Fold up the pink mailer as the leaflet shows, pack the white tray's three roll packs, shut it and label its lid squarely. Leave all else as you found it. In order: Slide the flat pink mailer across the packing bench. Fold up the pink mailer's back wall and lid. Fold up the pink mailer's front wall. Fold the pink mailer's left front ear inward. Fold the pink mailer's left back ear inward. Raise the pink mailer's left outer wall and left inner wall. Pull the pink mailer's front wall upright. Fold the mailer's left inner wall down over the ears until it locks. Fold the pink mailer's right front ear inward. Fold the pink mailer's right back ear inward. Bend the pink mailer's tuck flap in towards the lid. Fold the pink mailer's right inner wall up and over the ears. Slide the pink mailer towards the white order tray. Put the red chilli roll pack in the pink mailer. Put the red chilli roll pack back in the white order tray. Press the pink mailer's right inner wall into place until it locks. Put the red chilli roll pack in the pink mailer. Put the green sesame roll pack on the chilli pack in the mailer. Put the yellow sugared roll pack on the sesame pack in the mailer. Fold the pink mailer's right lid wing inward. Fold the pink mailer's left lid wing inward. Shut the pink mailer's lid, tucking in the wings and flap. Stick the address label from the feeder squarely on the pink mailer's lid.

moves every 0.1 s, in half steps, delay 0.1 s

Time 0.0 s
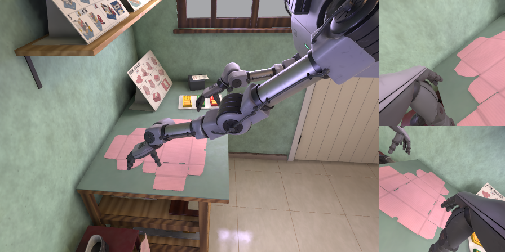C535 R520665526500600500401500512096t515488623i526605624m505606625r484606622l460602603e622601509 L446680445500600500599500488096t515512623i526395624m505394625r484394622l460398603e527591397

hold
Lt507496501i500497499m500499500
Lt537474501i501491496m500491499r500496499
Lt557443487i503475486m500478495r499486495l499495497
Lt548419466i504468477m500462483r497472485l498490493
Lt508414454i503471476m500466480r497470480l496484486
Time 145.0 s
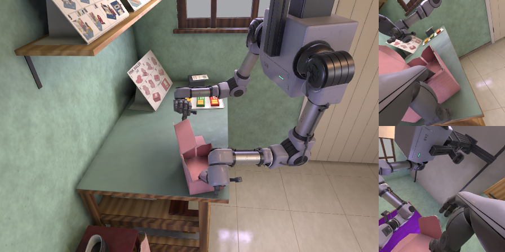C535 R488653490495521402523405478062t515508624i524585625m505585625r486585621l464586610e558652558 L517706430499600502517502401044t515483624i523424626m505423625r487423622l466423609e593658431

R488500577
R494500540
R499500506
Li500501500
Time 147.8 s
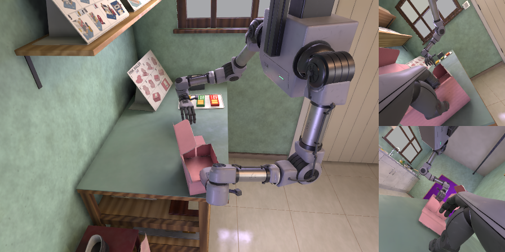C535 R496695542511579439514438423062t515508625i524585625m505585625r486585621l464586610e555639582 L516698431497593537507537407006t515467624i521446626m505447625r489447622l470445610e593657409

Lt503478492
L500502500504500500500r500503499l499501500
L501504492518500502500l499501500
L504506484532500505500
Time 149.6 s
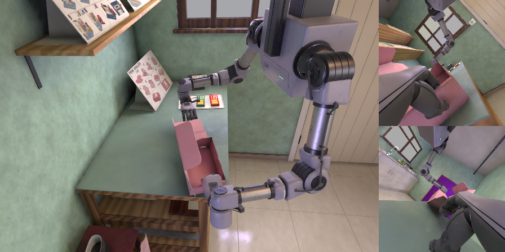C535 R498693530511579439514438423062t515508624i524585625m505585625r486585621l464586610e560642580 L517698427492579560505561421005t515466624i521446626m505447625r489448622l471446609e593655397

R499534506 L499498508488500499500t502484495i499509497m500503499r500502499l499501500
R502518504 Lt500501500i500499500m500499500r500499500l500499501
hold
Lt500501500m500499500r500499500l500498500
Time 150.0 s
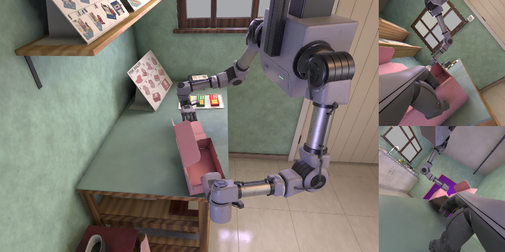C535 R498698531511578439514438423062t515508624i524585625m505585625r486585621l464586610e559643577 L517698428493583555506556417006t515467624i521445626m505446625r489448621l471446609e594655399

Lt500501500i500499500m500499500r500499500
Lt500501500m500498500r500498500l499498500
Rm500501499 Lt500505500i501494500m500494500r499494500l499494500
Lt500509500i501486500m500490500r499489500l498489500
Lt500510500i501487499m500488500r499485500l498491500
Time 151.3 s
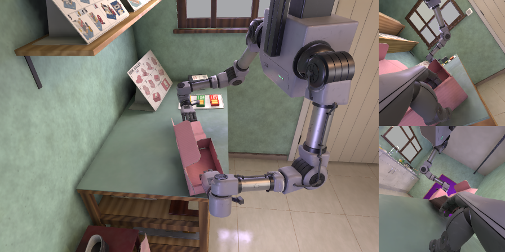C535 R498698531511579439514438423063t515508624i524585625m505586626r486585621l464586610e559643577 L517699429494589545508545411042t515481624i523425625m505424625r487425622l466424609e595656404

L501506510466494494500
L501506508466494494500
L501508508466494494500
L501506510464496494500
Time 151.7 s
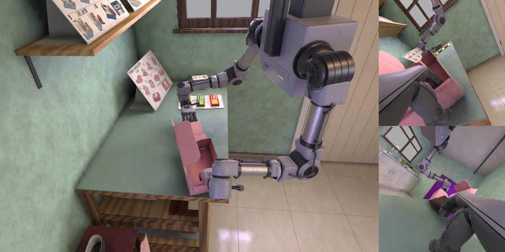C535 R498698531511579439514438423063t515508624i524585625m505586626r486585621l464586610e559643577 L517701430497597522514522404044t515483624i523424625m505423625r487424622l466424609e595658417

L501508510466496494500
L501512508472496495500
L502520502
L501526494
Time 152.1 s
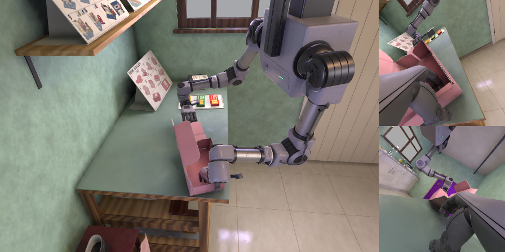C535 R498698531511579439514438423063t515508624i524585625m505586626r486585621l464586610e559643577 L517703431500600500518500402044t515483624i523424625m505423625r487424622l466424609e593658433

L500530484
L502526484
hold
L503516492i500503501m500501501
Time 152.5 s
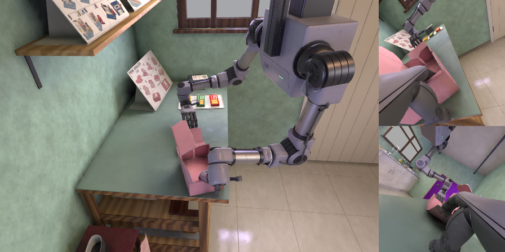C535 R498698531511579439514438423062t515508624i524585625m505585625r486585621l464586610e559643577 L517706429500600500518500402045t515483624i523422625m505423625r487424622l466424609e593658431

Lm500502501
Rt500501500 Li500504501
R489506489494496499500t500499500i500501500m500503499r500502500l500501500 Li500504501m500502501
R475514471486492497500 Li500505501
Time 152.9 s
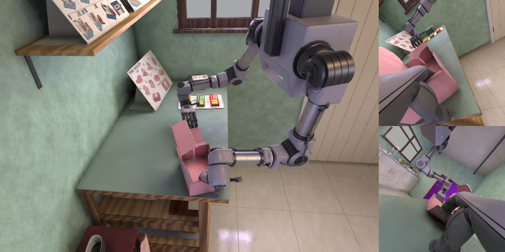C535 R498698531511579439514438423062t515508624i524585625m505584625r486585621l464586610e559643577 L517706429500600501518501402045t515483624i523422625m505423625r487424622l466424609e593658430

R475500455478492496500m500504500 Lm500502501
R493472447476496496500t500501500i500499500m500503501r500499500l500499500 Li500504500
R509458451480498496500t500498500i500503500m500506501r500502500l500501500
R513460453486500497500t500497500m500506500r500503500l500501500
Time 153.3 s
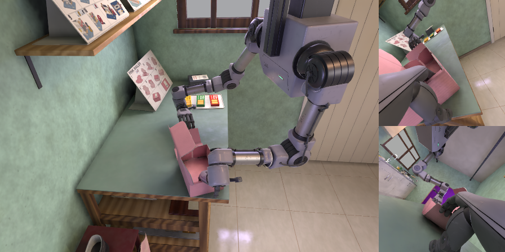C535 R494696524516570430516428432064t515507624i524586625m505586625r486587621l464586610e551645569 L517706429500600501518501402044t515483624i523423626m505425626r487424622l466424609e593658430

R513464453488500497500m500506500l500501500 Li500504500m500499500
R513468455490500497500t500500501i500499500m500502500r500499500
R514468445492500497500t500497500i500503500m500504500r500502500l499503499
R515470433m500505500r500503500l499504499 Lm500499500
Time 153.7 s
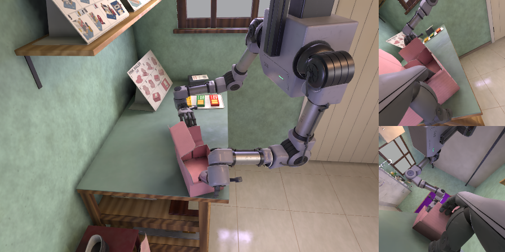C535 R496688514517563424514422439070t515505624i524588625m505591625r485589621l463588609e555647568 L517706429500600501518501402044t515483624i523423626m505425625r487424622l466424609e593658430

R518472423500500500500 Li500505499m500498500
R520478424506500501500t500501500i500499500r500499500l500498501
R517484435508500501500t500503500i500497500m500496500r500497500
R514492447506500503500m500495500 Lm500498501
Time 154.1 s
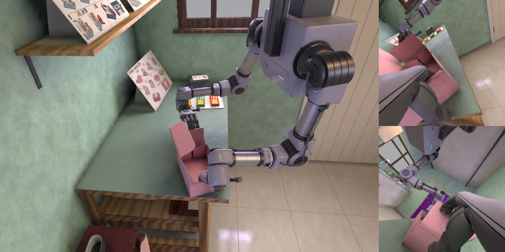C535 R499683502518562424514422439076t515503624i525591625m505595625r485592621l463591609e561651562 L517706429500600501518501402044t515483624i523423625m505425625r487424622l466424609e593658430

R511496457504500502500m500495500 Li499506500
R510498459504500500500t500499500i500501500r500501500l500501500
R510504463506500501500t500497500i500503500m500501500r500502500l499502499
R509510469508500503500i500504500 Li499507500
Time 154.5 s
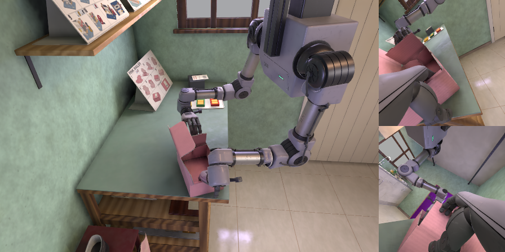C535 R502681490517566427515425436069t515505624i524588625m505590625r485589621l463589609e564654555 L517706429500600500518500402044t515483624i523423625m505425625r487424622l466424609e593658430

R509514473510500503500
R507516475510500501500t500501500m500499500 Li499507501m500497502
R506518477510500501500t500501500m500499500
R506520479512500503500 Li499507500
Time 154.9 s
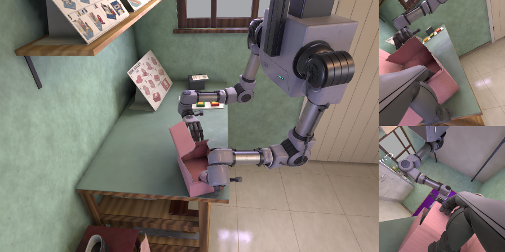C535 R503684485516571431516429431073t515503624i524590625m505591625r485591621l464587610e566656549 L517706429500600500518501402044t515483624i523423625m505425625r487424622l466424609e593658430

R506520483516500504500 Lm500496501
R506520483516502504500t500501500i500499500m500499501r500499500l500501500
R503520486518502504500t500504500i500495500m500496500r500496500l500499500
R503520488522500504500t500506500i500497500m500499500 Li499508499
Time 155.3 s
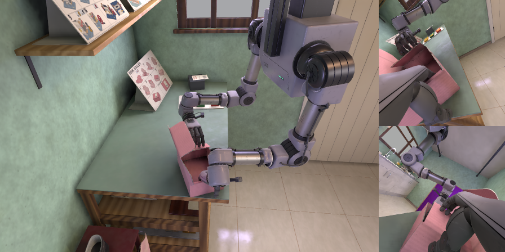C535 R504688481515577438517436425073t515503624i525592625m505591625r485590621l464587610e568657542 L517706429500600501518501402044t515483624i523423626m505425625r487424622l466424609e593658430

R503518490523500506500t501516500i499492501m500495500
R503518492523500506500t501524498i499487500m500492500r500495500l500499500 Lm500495501
R505518494526500505500t502525496i499485499m500490499r501494500l501496500
R503518492526500505500t501514498i499492499m500495499
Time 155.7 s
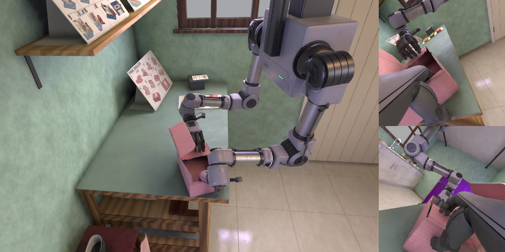C535 R504692480511586450519449416055t515516624i524584626m505586625r486586621l464586610e570658535 L517706429500600501518501402043t515483624i523423626m505425625r487424622l466424609e593658430

R503518490524500504500t501503500i500499500m500501500
R505518490521500506500t501494501i500504500m500504501 Lm500494501
R505516490516500504500t500493501
Rt500503500i500495500m500494500r500498500l501497500
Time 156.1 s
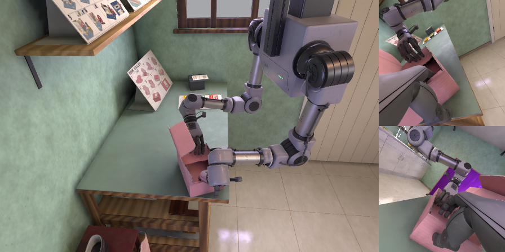C535 R504695480508594466521465408047t515520624i524580625m505583625r486581621l465582610e572658525 L517706429500600501518501402044t515483624i523424625m505424625r487424622l466424609e593658431

R502504500r501494500l501494500
Rr501493500l501494500
Rt500504500i500497500m500497500l501496500
Rt500502500r500500501 Lm500497501
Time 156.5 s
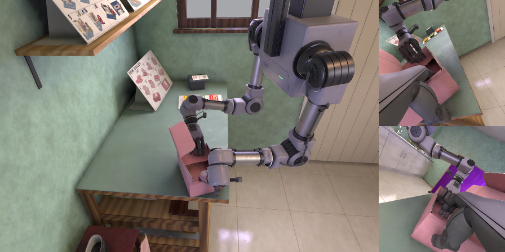C535 R504696480507595469521469407046t515519624i523579625m505580625r487577621l466576610e572658523 L517706429500600501518501402045t515483624i523423625m505423625r487424622l466424609e593658430

Rt500501500m500499500 Li499509499
Ri500499500r500499500 L504510496494494499500
Rt501500500 L504496500494484499500i499508499
L502466500504484500500t500497500i500505500m500503500r500503500l501502500
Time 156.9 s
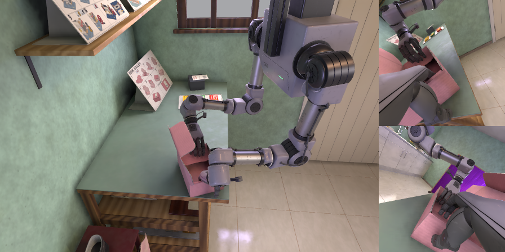C535 R504696480507595469521469407046t515518624i523579625m505580625r487577622l466575610e572658523 L517706429500600500521500402043t515483624i523427625m505422625r487424622l466424609e593658431

L500430498521492506500t500496500i500499501m500502500
L501416490531498509500t501488498i500502500m500505499
Rt499500500m500499500 L504420484535500510500t500499500i500498500m500502500l500501500
L508440481537500510500t500499500i500499500
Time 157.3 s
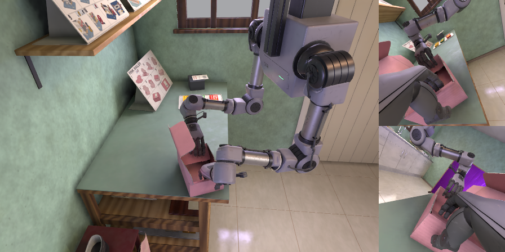C535 R504696480507595469521468407047t515517624i523579625m505579625r487576622l466575610e572658523 L517693428496599514527514405032t516475623i522431625m505425625r487427622l466426609e598658423

Ri501500500 L513464475539500510500t499505501i500497500m500502500
L514484479531500507500
hold
Rt501501500
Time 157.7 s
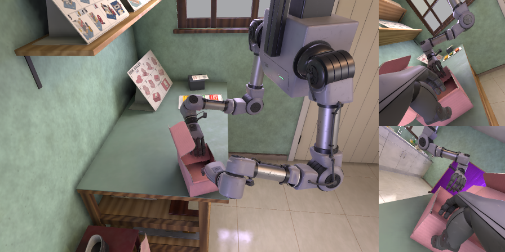C535 R504696480507595469521468407048t515516624i523579625m505579625r487576622l466575610e572658523 L519686425490593535525536410037t515479624i523428625m505427625r487427622l466426609e605655399

hold
hold
hold
R500502502502500500500
R501504508 L497500506500502500500 B501501503
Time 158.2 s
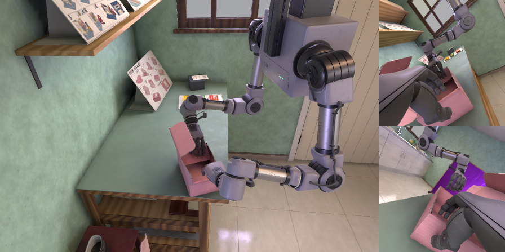C535 R504696480507595469521468407048t515516625i523579625m505579625r487576622l466575610e572658523 L519686425490593536525537411037t515479624i523427625m505427625r487427622l466426609e606654398

R502502516500502500500 L494500515500504500500 B501503508
R503502526500506500500 L491500525500506500500 B502504513
R504502533500508500500 L491500529500506500500 B502506517
R503502537500508500500 L490500533500508500500 B503506519
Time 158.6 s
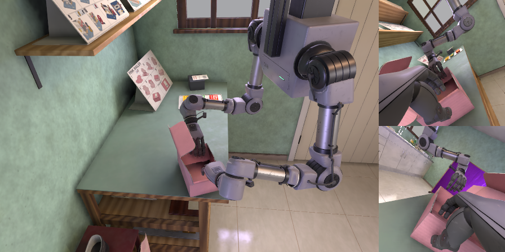C535 R504696480507595470521469407048t516517625i523579625m505579625r487576622l466575610e572658525 L519686425490593536524537411037t515479624i523427625m505427625r487427622l466426609e605656401

R503502537500508500500 L490500531500508500500 B503506519
R505502533500506500500t499500500 L492500529500506500500 B502505517
R504502525500504500500 L492500523500504500500 B501505513
R503502517 L496502513 B501503509
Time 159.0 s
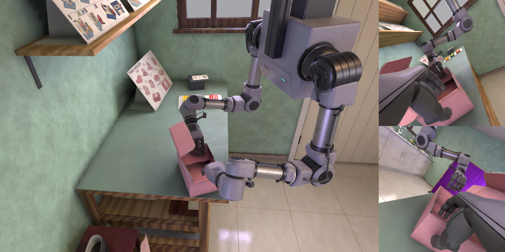C535 R504696480507595470521469407048t516516625i523579625m505579625r487576622l466575610e571658531 L519686425490593536525538411037t515480624i523427625m505427625r487427622l466426609e603658408

R501502506500502500500t500501500 L499500506500502500500
L500500502
hold
hold
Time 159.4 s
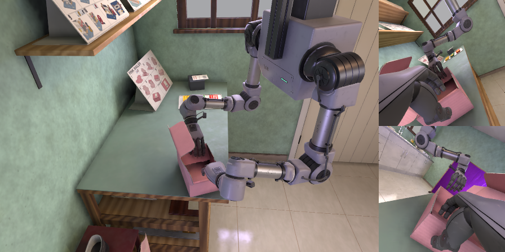C535 R504696480507595470522469407049t515516625i523579625m505579625r487576622l466575610e571658533 L519686425490593536525538411037t515480624i523427625m505427625r487427622l466426609e603658410

R496506501506498501500 L500512500t500499500
R491514502512496502500t501509499i500496500m500498500 L500524500r500503500l501503500
R488518500514494503500t500508499r500499500 L501530496t501493499i500503500m500502500
R490518500516494503500t500507499i500495500m500497500l500498500 L500526490t500499500i500501500m500501500r500501500l500501500
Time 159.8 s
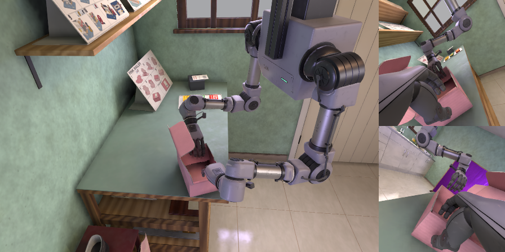C535 R503698480506596473523472407046t515518624i523579625m505579625r487576622l466575610e570658530 L519688425490593536525538411037t515479624i523427625m505427625r487427621l466427609e603658410

R491512502514496503500i500495499m500496499r500498499l501497500 L500516490t500498500r500501500l500501500
R495510503512500502500r500497499 Lt500491498i500505499m500504500
R497508507509500504500t500504500i500495500m500496500r500499500l500498500 L500512498t501481495i499512498m500509499
R498506508509500504500t500504500m500498500 L500512498496500497500t502478493i499515497m500511498
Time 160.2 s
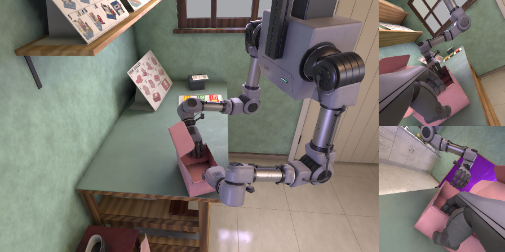C535 R502700481505598482526481405036t515524624i523575625m505576625r487574621l467572610e568658525 L519690424489592537524539411034t515474624i523426625m505424625r487429622l467429609e603658408

R496504509507500503500t500505499i500496500m500498500l500498500 Lt501488496i499512497m500509498r500504500l501503500
R498504508506500501500t500506499i500494499m500496500r500499500l501497500 Lt499517505i500501501m500504501r500500501l500500499
R499502506504500501500t500506499 Lr500499500l500499500
Rt500506499i499493499m500496500l501498500 Li500502500m500505501
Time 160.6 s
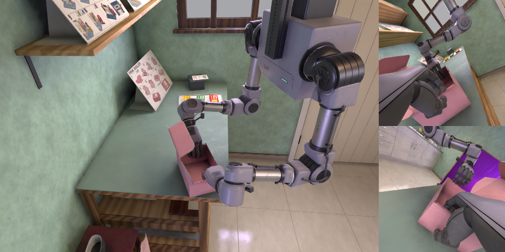C535 R501701483503599487526487404028t515530623i523572625m505573625r487574622l467570610e569658524 L519690425489592538524539411016t516459620i523429625m505427625r487431622l467431609e603658409

Rt501506499i499492499m500495499r500498500l501497500
Rt501506499i499492499m500495499 Li500505499m500508500
Rt501507498i499491498m500494499r500498500 Li500505500m500509500
Rt501509497i499490498m500494499r500498500l500497499 Li499506500m500510500
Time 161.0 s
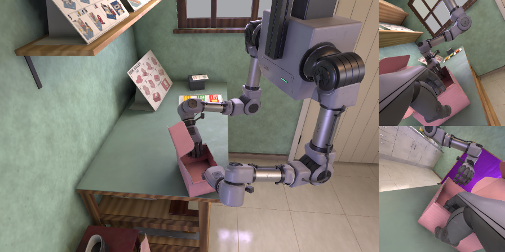C535 R501701483503599488527487404022t516534623i523570625m505571625r487572622l468568610e569658523 L519690424489592538524539411034t515476625i523427626m505425626r487430622l467429609e603658408

R499502504498500500500t501510497i499490498 Li499506499m500511499
R499502506489500496500t501511496i499489497m500494498r500498500 Li499506499m500511499
R498502510477500493500t501513495m500494498r500498500l500499500
R498502512469500492500t501514495i499488497m500493498r500498500 Li499506499m500512498
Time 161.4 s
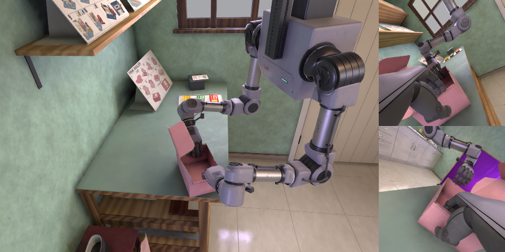C535 R501701483504599485527484405019t515535623i522569625m505569625r487570622l468566609e568658526 L519690424489592538523539411033t515476625i523429626m505426626r487430622l467429609e603658408

R498500510467502492500r500497499l500499500 Lm500512498
R498500510467502490500t502514495i499486496 Lm500513498
R498498508469502492500m500491497r500496499 Li499506498
R497498507479502494500t502515495i499485496l500496499 Lm500513497
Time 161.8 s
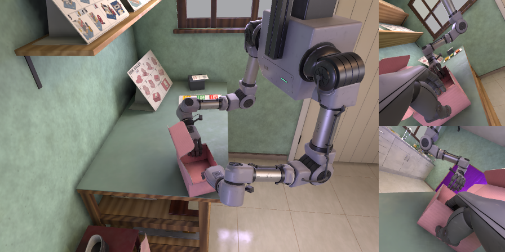C535 R501702483510593464525463411018t515537622i522569625m505569626r487570622l467570610e565657538 L519690424489592538523540411033t515476625i523430626m505427626r487430622l467429609e603658408

Lm500513497
R498498500506502501500t502515494r500497499l500496500 Lm500513497
R500500498519502506500t502516494i499486496r500497499l500496500 Lm500514497
R501500494527502509500t503518493i499485495m500492497l500496500
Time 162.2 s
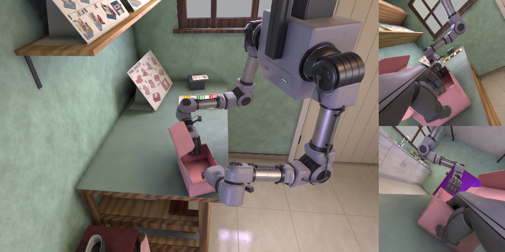C535 R501702484512591459525458413014t515538621i522567625m505567625r487568621l467570609e563657541 L519690425489592538523540411031t515476625i522431625m505428625r487430622l467429609e603658409

R501502494531502510500t503519493i499484495m500491497r500497499l500496500 Lm500514497
R501504494533502508500t503520492i499483495m500491497l500496500 Li500504500
R501504494533502508500t503522491i499483495m500490497l500497500
R503506496522502504500t503524489i499482494l500497500 Lm500515497
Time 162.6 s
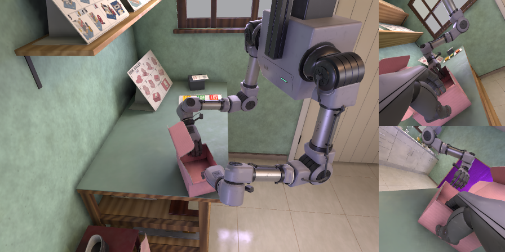C535 R501701484506598479527478406013t515538622i522566625m505566625r487567621l468567609e567658530 L519690425489592538523540411031t515476625i522431625m505428625r487430622l467429609e603658409

Rt503525488r500498500l500497500 Li500503499
R500508502 Lm500516496
R500508502502500500500
R500508502500500500500t504526487r500498500l500498500 Li500503500
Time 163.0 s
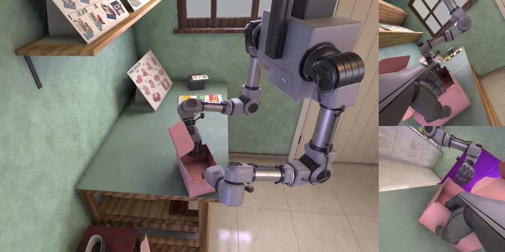C535 R501701483504599487526487404013t515537623i522565625m505565624r487566621l468565610e569658524 L519690425489592538523540411031t515476625i522431625m505428626r487430622l467429609e603658409

R499506504489500496500 Lm500516496
R499504506477500493500
R498502508469500492500r500498500l500497499 Lm500517495
R499502506467502490500 Li500502500
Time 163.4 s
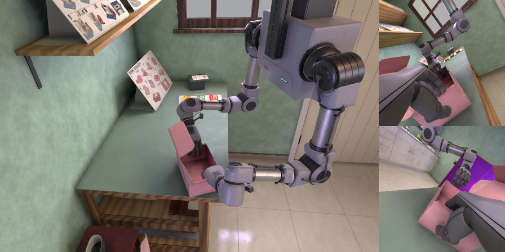C535 R501701484506597477527476407012t515538622i522565625m505565625r488566621l468566610e567658530 L519690425489592538523540411031t515476625i522431625m505429626r487430622l467429609e603658409

R499500506467502490500t504525488i499482494m500490497r500497499l500496499
R499500504471502492500
R499498504479502494500m500492497r500497499l500496499
R498496502 Lm500517495
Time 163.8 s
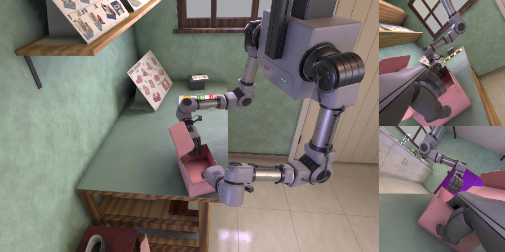C535 R501702484512591459525458413008t515539622i522562624m505562625r488564621l468568609e564657540 L519690425489592538523540411031t515476625i522431626m505429625r487430622l467429609e603658409

R498498500504504503500i499486495m500494497r500499500l500497500 Li500501499
R499500496517504507500
R501500494525504507500
R502502492527502507500 Lm500517495
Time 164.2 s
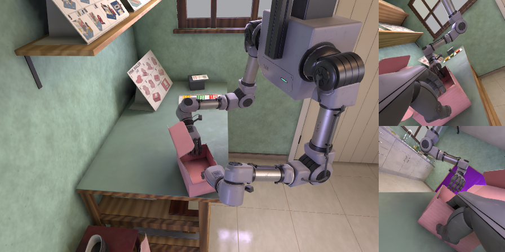C535 R501702484509594467526466410007t515541621i522563625m505563625r488564621l468567609e565657538 L518690425489592538523540411031t515476625i522431625m505430625r487430622l467429609e602658409

R502504492529502508500i499483494m500491497r500498500l500497500
R503504493529502508500
R503504494519502506500t504524489r500498500l500497500 Li500500501
R502506498508500502500t504525488r500497499 Li500499501
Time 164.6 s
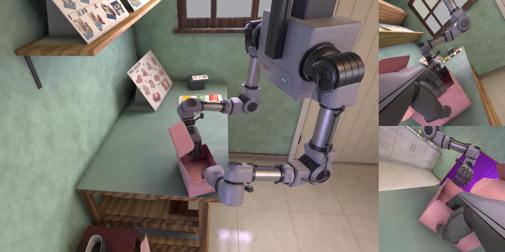C535 R501701484503599486526486405007t515540622i522561624m505562624r488563621l468564609e568658526 L518690425489592538523540411030t515476625i522431625m505430625r487430622l467429609e602658409

hold
hold
R498504498498500500500t503522490i499486496m500494498r500499500l500498500
R494502497494500497500t502514494i499491497m500496499l500499500
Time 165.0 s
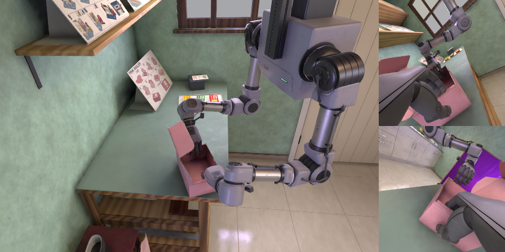C535 R501701484503599487527487405006t515540622i522561624m505562624r488563621l469563609e569658524 L518690425489592538523540411031t515476625i522431625m505430625r487430622l467429609e603658409

Rt501505498i500497499m500499500r500499500 Li500499500
Rt500500499i500501500m500501500r500500499l500501500 Lm500517496
Rt500500499r500501500
Rt500500499i500501500l500501500
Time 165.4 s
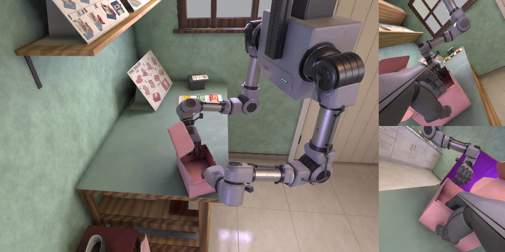C535 R500702483505599485527485405010t515538622i522563625m505563624r488563621l468564609e567658526 L518690425489592538523540411031t515476625i522431625m505430625r487430622l467429609e603658409

Rt500499500m500501500r500501500l500501500
R498498498498500500500t500498501i500502500m500502500r500502500l499503500
R493486497486500497500r500502500
R485472495473500493500t500499500l500501500 Li500498500m500515496
